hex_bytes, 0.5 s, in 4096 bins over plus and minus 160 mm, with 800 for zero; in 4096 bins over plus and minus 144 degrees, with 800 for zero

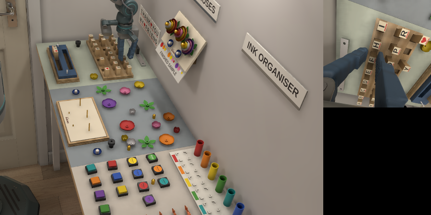R -46 981 1573, 1 100 0, -93 0 -36, 26. Base. Camera 1886, 8 62 78, 99 -13 0

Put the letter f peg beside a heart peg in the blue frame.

8007FC887800800800B6A800800800
